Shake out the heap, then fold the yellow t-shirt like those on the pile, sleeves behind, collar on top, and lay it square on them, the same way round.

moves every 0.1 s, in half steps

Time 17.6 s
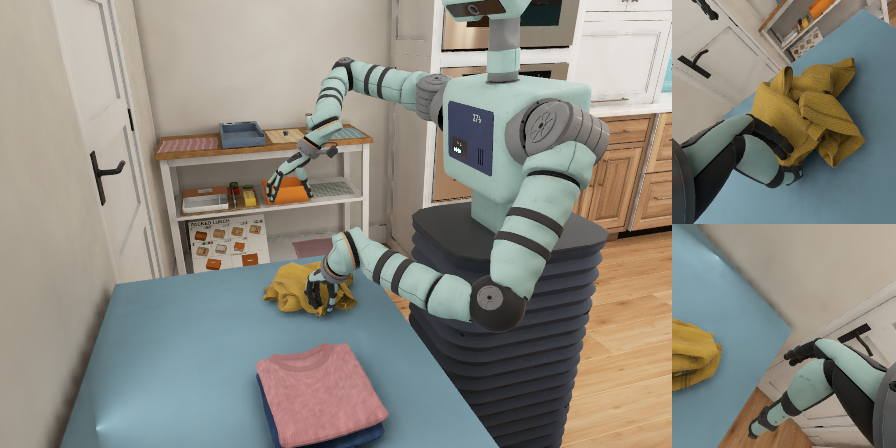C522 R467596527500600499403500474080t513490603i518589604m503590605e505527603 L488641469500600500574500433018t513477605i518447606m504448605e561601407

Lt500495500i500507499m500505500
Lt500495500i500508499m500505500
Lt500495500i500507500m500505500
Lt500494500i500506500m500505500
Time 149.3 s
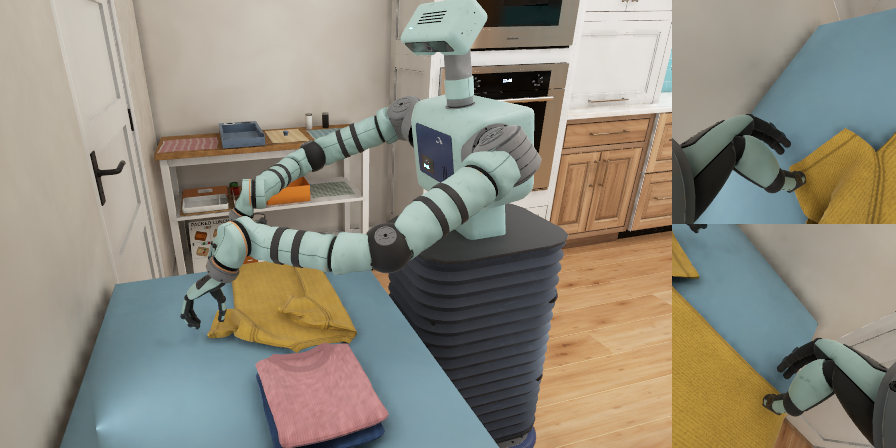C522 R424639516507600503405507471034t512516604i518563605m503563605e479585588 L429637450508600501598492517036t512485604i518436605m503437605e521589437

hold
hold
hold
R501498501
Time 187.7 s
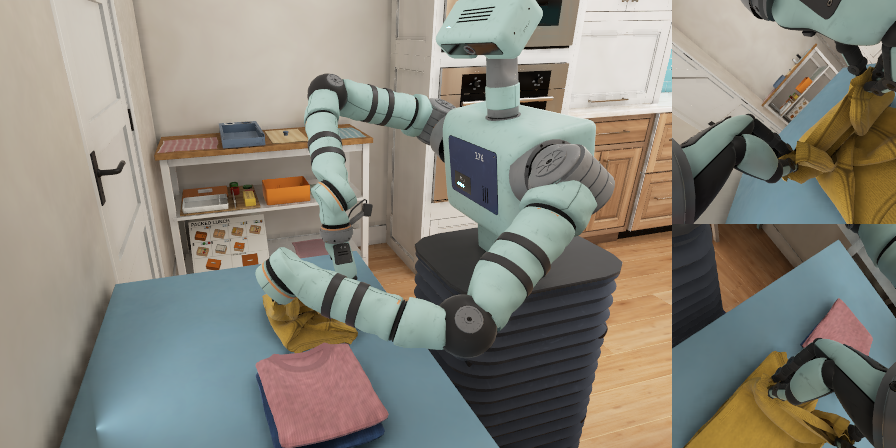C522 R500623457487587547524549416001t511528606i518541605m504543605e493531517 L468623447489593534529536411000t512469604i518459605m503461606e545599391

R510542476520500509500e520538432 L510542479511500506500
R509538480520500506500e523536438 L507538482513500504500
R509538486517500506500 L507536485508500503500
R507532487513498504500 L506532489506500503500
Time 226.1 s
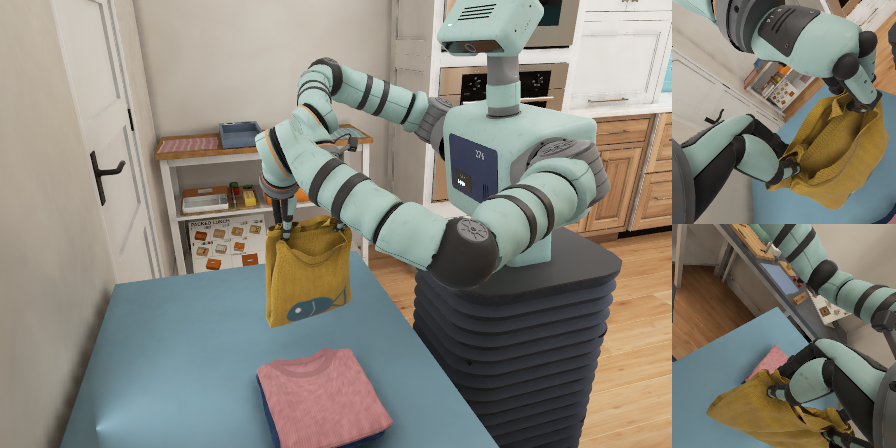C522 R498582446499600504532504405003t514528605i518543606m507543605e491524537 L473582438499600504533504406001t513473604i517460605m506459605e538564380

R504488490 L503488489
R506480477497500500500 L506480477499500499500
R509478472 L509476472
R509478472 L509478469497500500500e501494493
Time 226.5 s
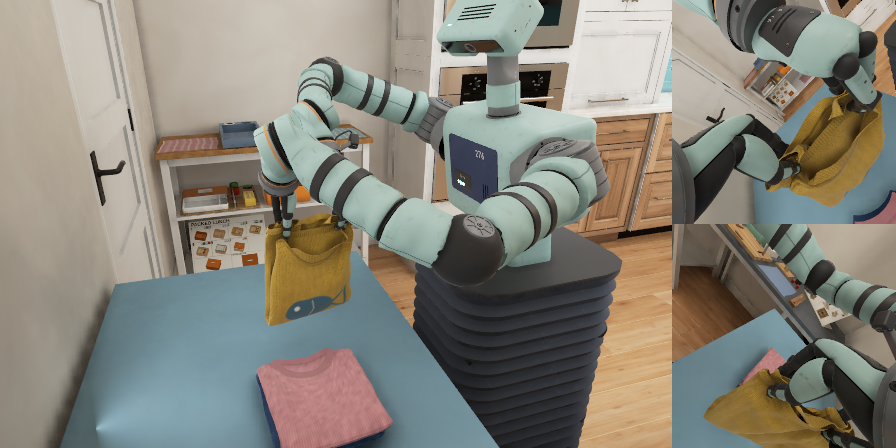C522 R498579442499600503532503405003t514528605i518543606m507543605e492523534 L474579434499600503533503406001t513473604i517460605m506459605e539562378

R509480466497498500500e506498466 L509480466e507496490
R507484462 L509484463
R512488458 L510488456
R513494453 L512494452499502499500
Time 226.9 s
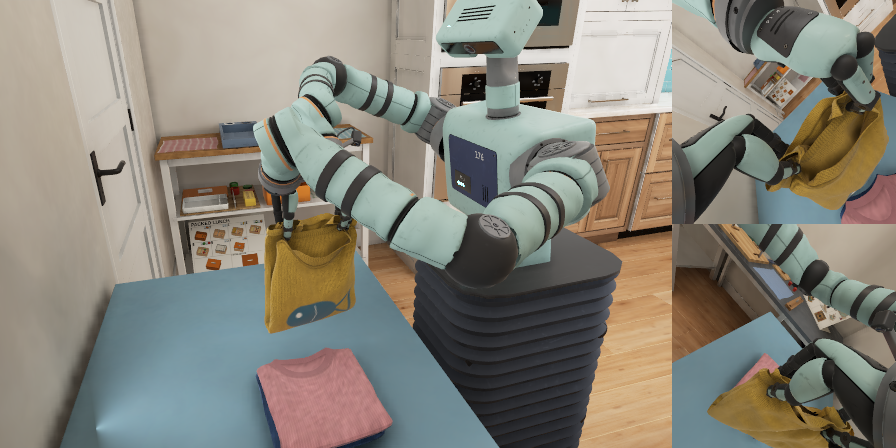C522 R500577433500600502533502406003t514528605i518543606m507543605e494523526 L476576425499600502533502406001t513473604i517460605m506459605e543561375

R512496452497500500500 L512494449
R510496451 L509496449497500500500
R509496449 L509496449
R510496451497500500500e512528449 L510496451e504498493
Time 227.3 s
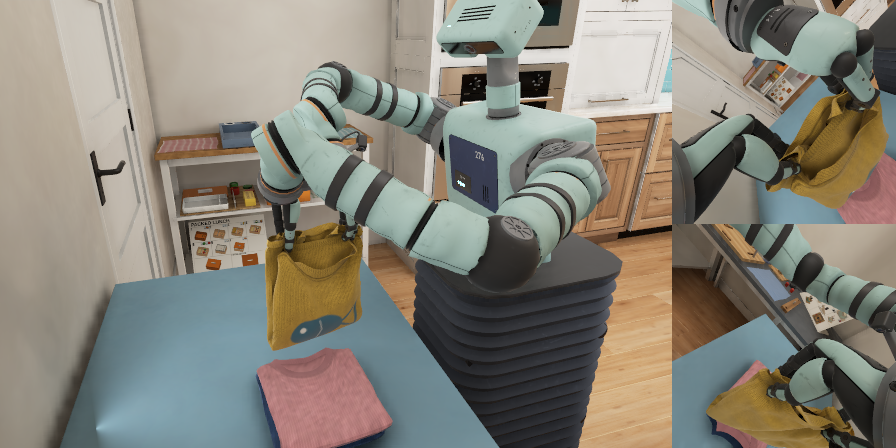C522 R502576421500600502533502406003t514528605i518543606m507543605e496525514 L478576413499600501533501405001t513473604i517460605m506459605e547560371

R510498453e512530452 L510496453e510496490
R509498458 L509496455
R509498460 L507496459
R509496463 L507496465499500499500
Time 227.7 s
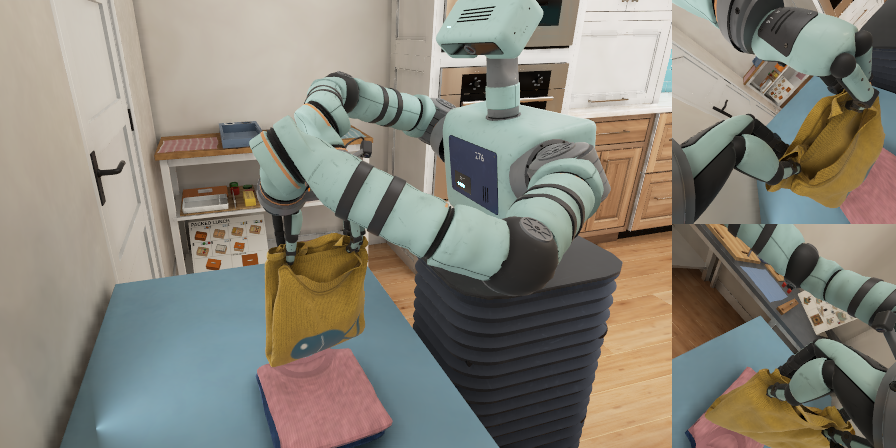C522 R503576411500600501533501406003t514528605i518543606m507543605e500530504 L479576402499600501533501405001t513473604i517460605m506459605e551559368

R507496468e517528461 L506496469
R506498472 L506496472
R504498484 L504496484
hold
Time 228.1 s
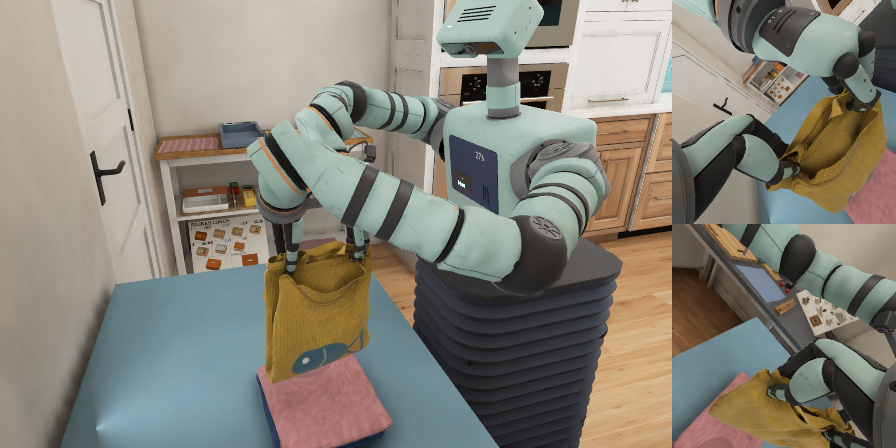C522 R504576404500600501533501406003t514528605i518543606m507543605e504534497 L480576396500600501533501405001t513473604i517460605m506459605e552558367

hold
hold
hold
hold
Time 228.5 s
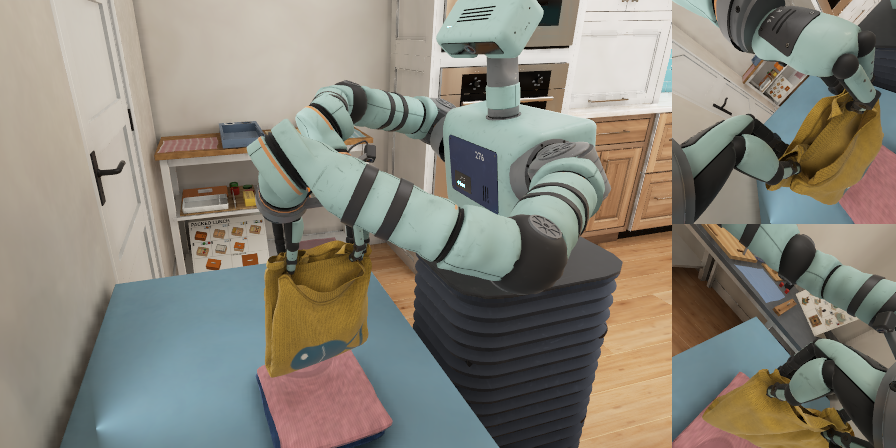C522 R504576404500600501533501406003t514528605i518543606m507543605e503534498 L480576396500600501532500405001t513473604i517460605m506459605e552558367

R501496504
hold
hold
hold
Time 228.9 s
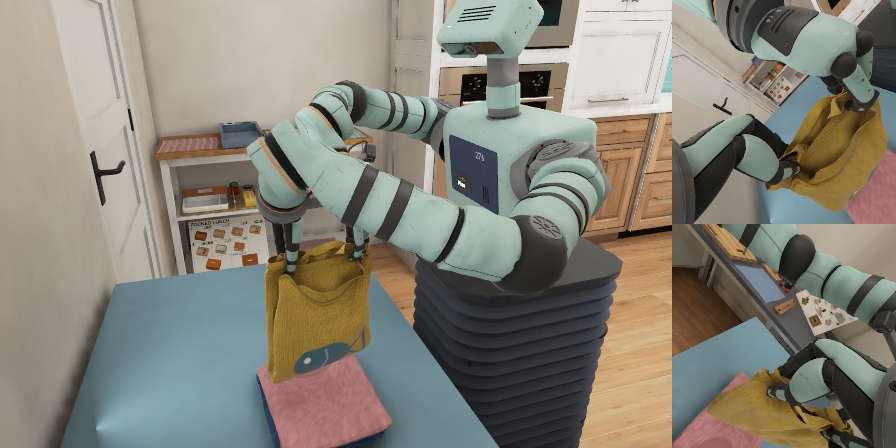C522 R504576404500600501533501406003t514528605i518543606m507543605e503533498 L480576396500600501533501405001t513473604i517460605m506459605e552558367

hold
hold
B500505500
B501518500
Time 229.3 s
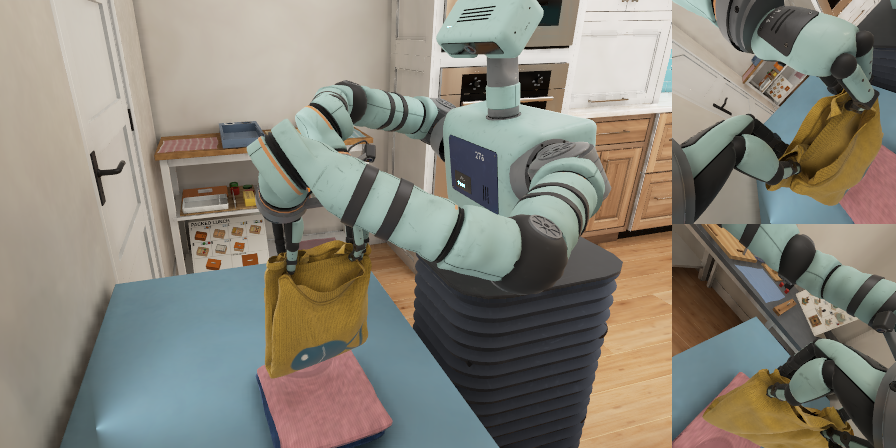C522 R504576404500600500533500406003t514528605i518543606m507543605e504533497 L480576396500600500532500405001t513473604i517460605m506459605e552558366

B503533499
B504544499
B503550499
R504500493500500500500 B503548500
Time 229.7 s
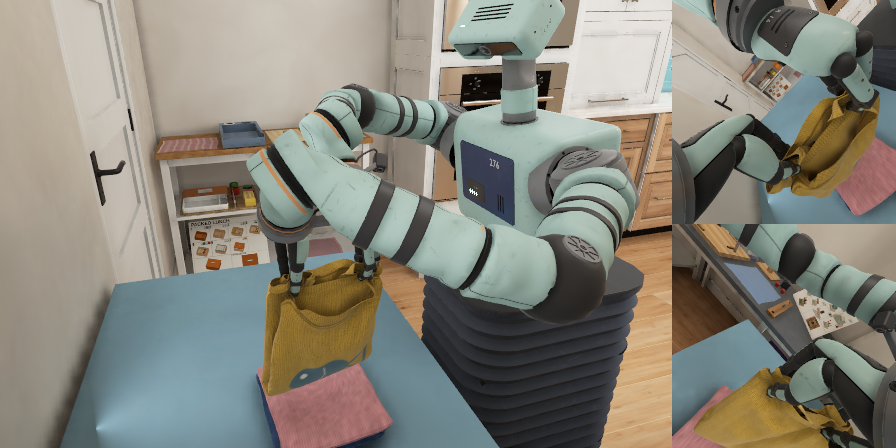C522 R508576386500600501533501406003t514528605i518543606m507543605e508534479 L484576377500600501532501405001t513473604i517460605m506459604e556558349

L503494506499500501500 B503539500
B502524500
hold
hold
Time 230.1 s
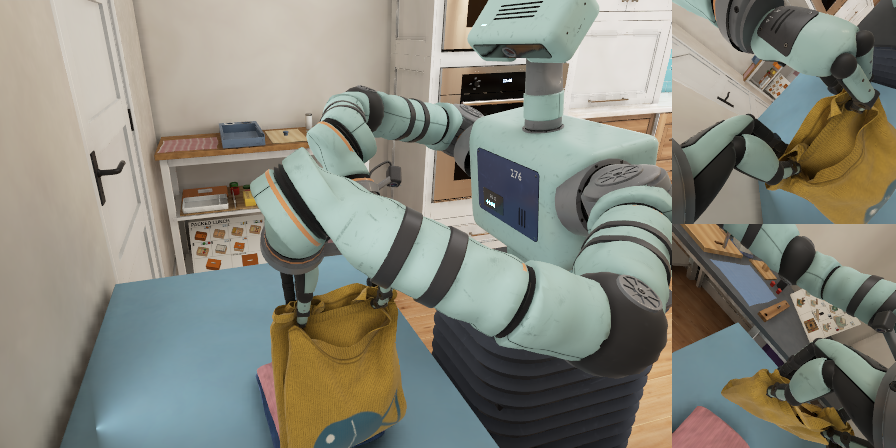C522 R510576373500600501533501405003t514528605i518543606m507543605e509533470 L486576365500600501532501405001t513473604i517460605m506459605e558558338

hold
hold
hold
hold
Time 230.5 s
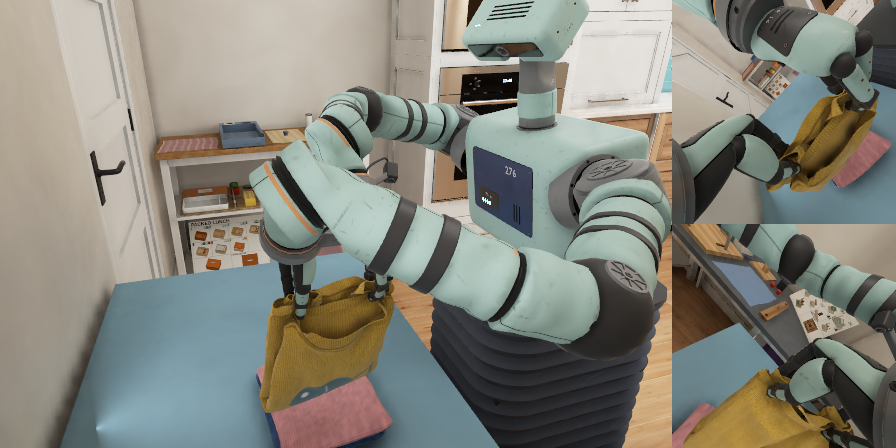C522 R510576376500600500533500405003t514528605i518544606m507543605e510534469 L486576368500600500532500405001t513473604i517460605m506459604e558558338

hold
hold
hold
hold
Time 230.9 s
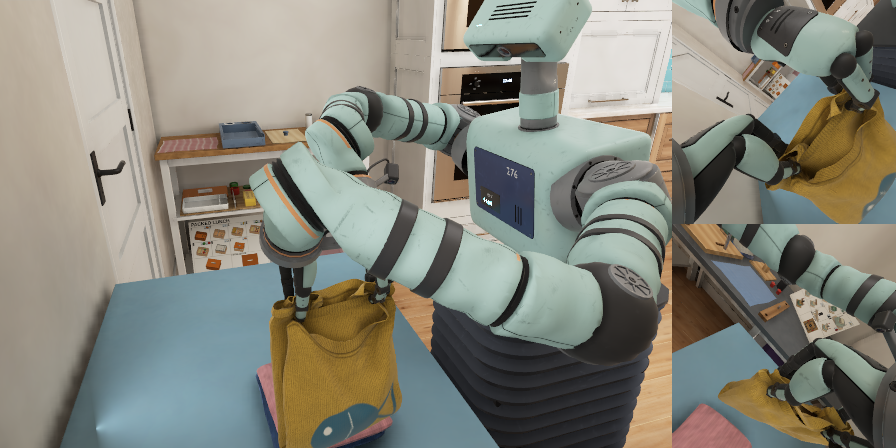C522 R510576375500600500533500405003t514528605i518543606m507543605e509534469 L486576367500600500532500405001t513473604i517460605m506459604e558558338

hold
hold
hold
hold
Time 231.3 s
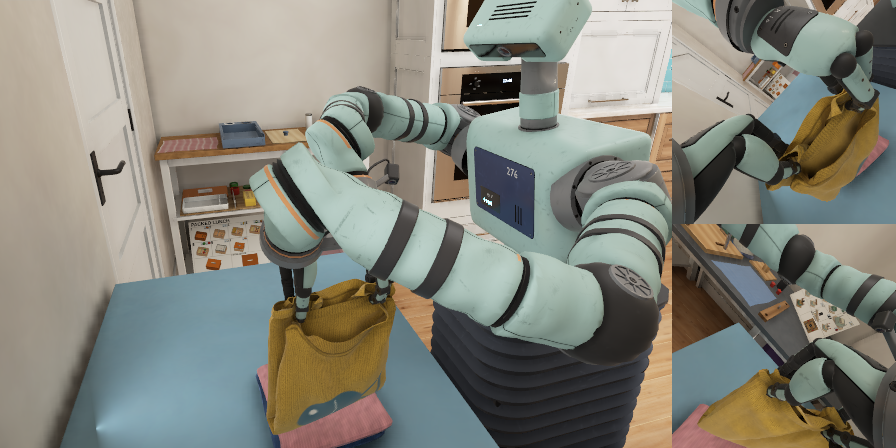C522 R510576375500600500533500405003t514528605i518544606m507543605e509534469 L486576367500600500532500405001t513473604i517460605m506459604e558558338

hold
hold
hold
hold
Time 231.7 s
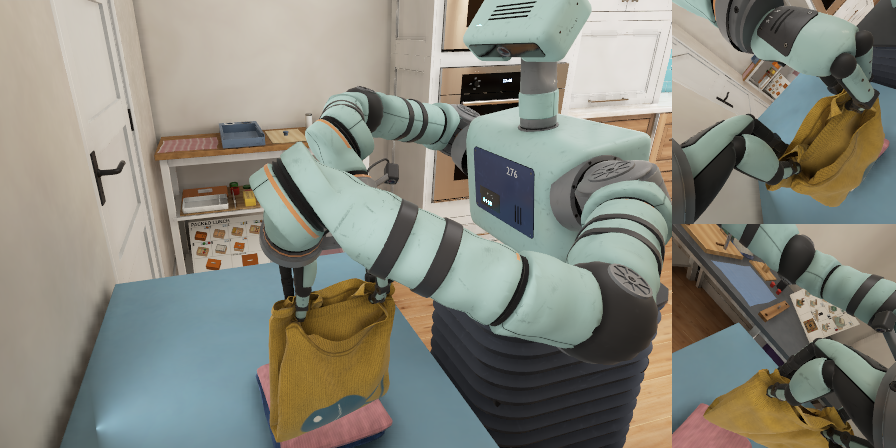C522 R510576375500600500533500405003t514528605i518544606m507543605e509534469 L486576367500600500532500405001t513473604i517460605m506459604e558558338

hold
hold
hold
hold
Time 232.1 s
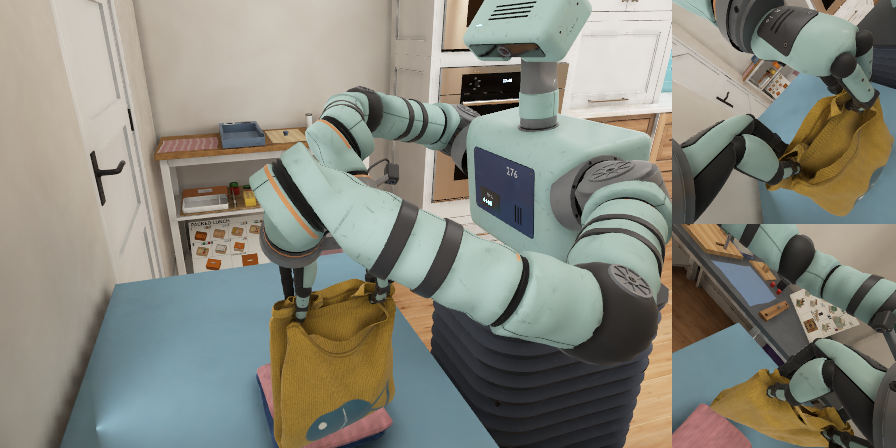C522 R510576375500600500533500405003t514528605i518544606m507543605e509534469 L486576367500600500532500405001t513473604i517460605m506459604e558558338

hold
hold
hold
hold
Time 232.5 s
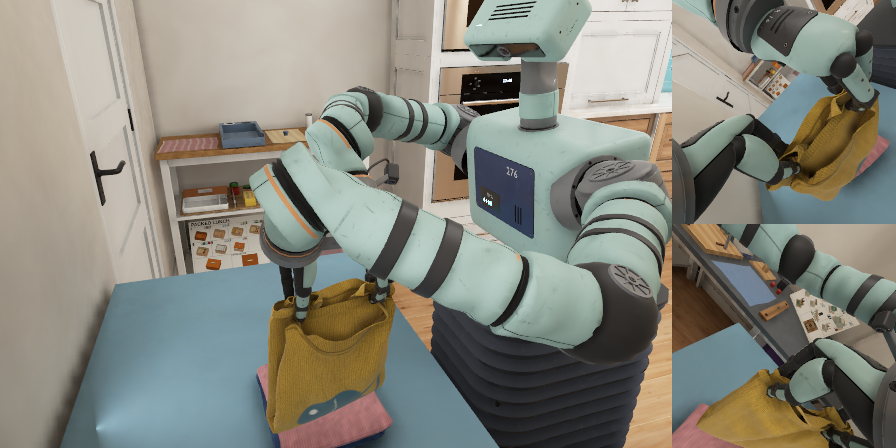C522 R510576375500600500533500405003t514528605i518544606m507543605e509534469 L486576367500600500532500405001t513473604i517460605m506459604e558558338

hold
hold
hold
hold
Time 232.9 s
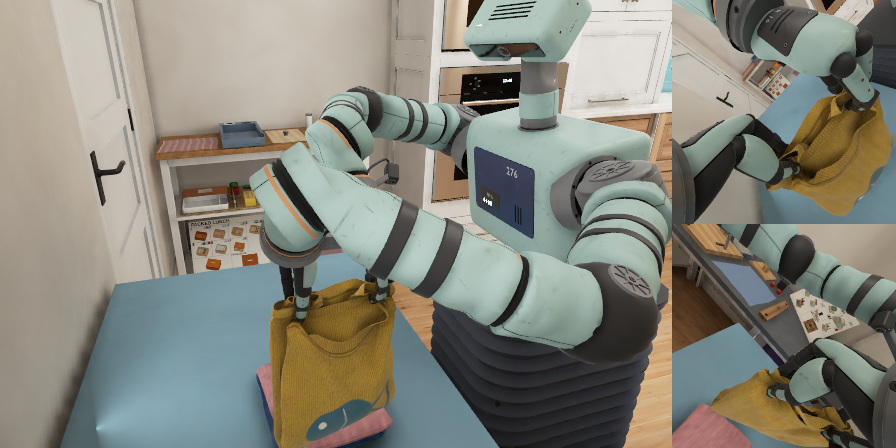C522 R510576375500600500533500405003t514528605i518544606m507543605e509534469 L486576367500600500532500405001t513473604i517460605m506459604e558558338

hold
hold
hold
hold
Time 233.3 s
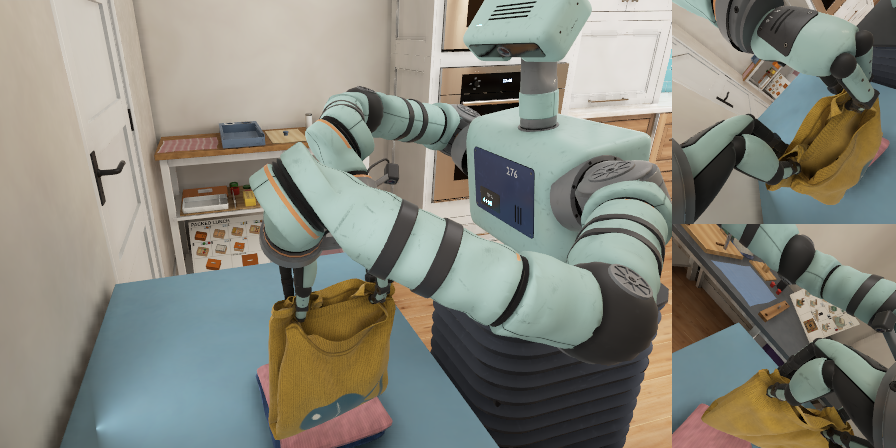C522 R510576375500600500533500405003t514528605i518544606m507543605e509534469 L486576367500600500532500405001t513473604i517460605m506459604e558558338

hold
hold
hold
hold
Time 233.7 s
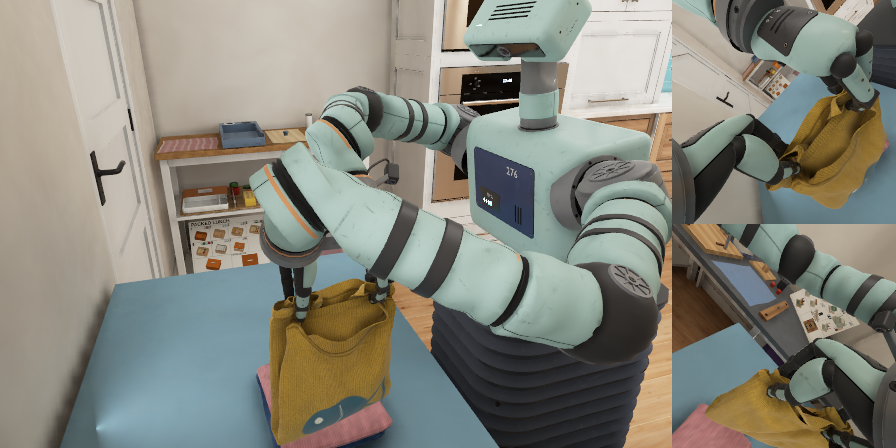C522 R510576375500600500533500405003t514528605i518544606m507543605e509534469 L486576367500600500532500405001t513473604i517460605m506459604e558558338

hold
hold
hold
hold
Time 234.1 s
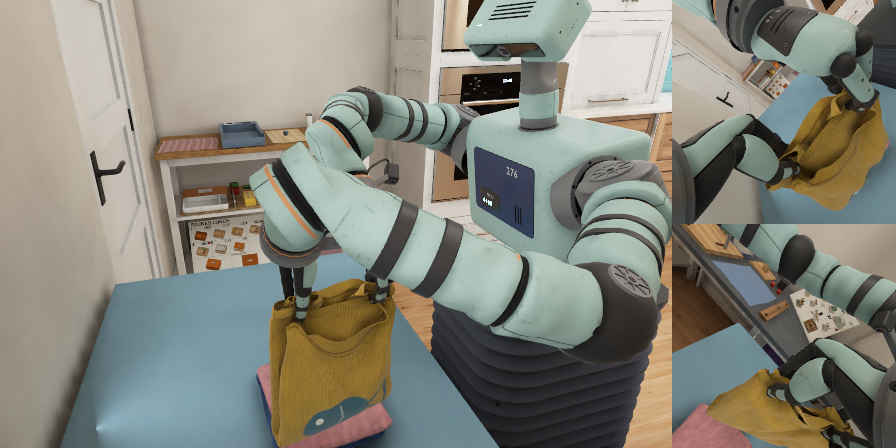C522 R510576375500600500533500405003t514528605i518544606m507543605e509534469 L486576367500600500532500405001t513473604i517460605m506459604e558558338

hold
hold
hold
hold
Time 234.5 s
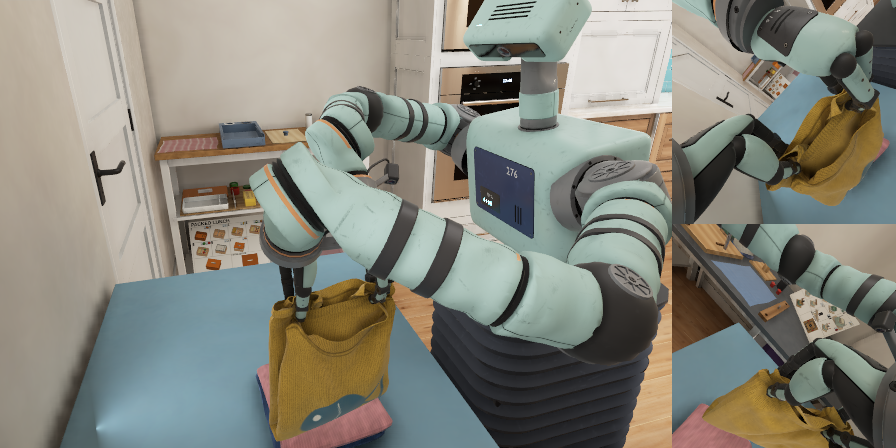C522 R510576375500600500533500405003t514528605i518544606m507543605e509534469 L486576367500600500532500405001t513473604i517460605m506459604e558558338

hold
hold
hold
hold
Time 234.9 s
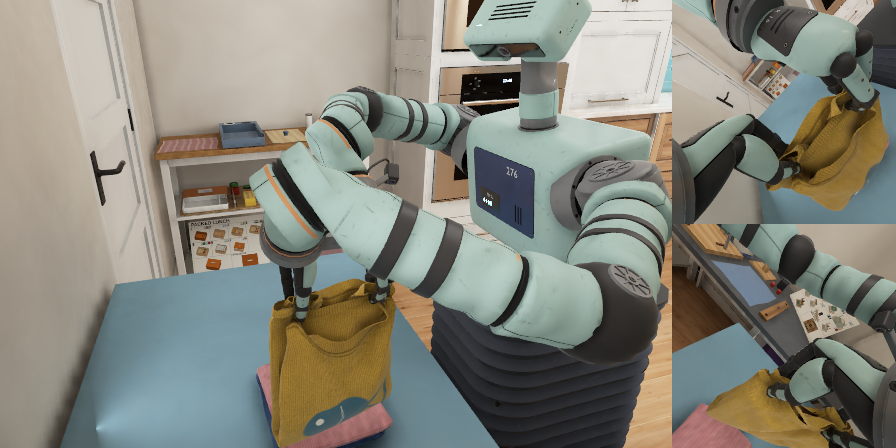C522 R510576375500600500533500405003t514528605i518544606m507543605e509534469 L486576367500600500532500405001t513473604i517460605m506459604e558558338

hold
hold
hold
hold
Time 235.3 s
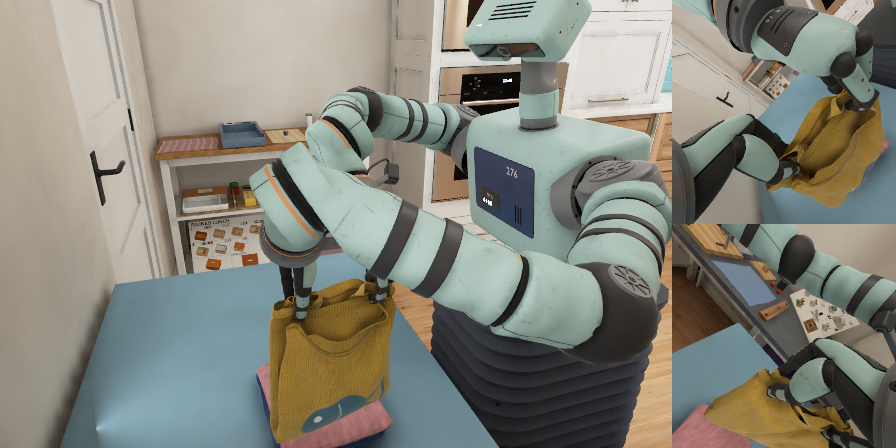C522 R510576375500600500533500405003t514528605i518544606m507543605e509534469 L486576367500600500532500405001t513473604i517460605m506459604e558558338

hold
hold
hold
hold
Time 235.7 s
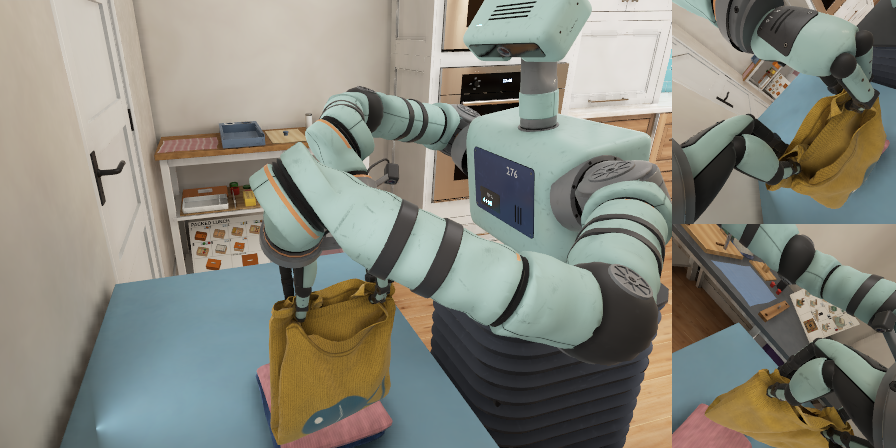C522 R510576375500600500533500405003t514528605i518544606m507543605e509534469 L486576367500600500532500405001t513473604i517460605m506459604e558558338

hold
hold
hold
hold
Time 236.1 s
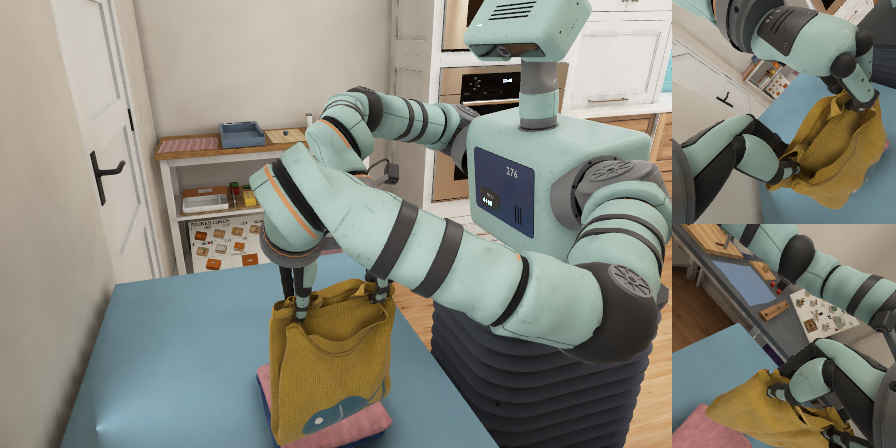C522 R510576375500600500533500405003t514528605i518544606m507543605e509534469 L486576367500600500532500405001t513473604i517460605m506459604e558558338

hold
hold
hold
R504508504 L503508503
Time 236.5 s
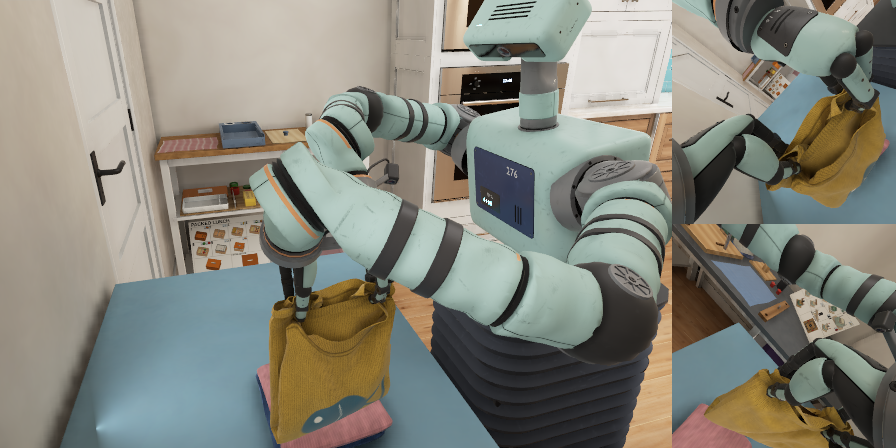C522 R510576375500600500533500405003t514528605i518544606m507543605e509534469 L486576367500600500532500405001t513473604i517460605m506459604e558558338

R506520506 L504520504
R504522504 L504524504
R503522506 L503522506
R503522509 L501520507
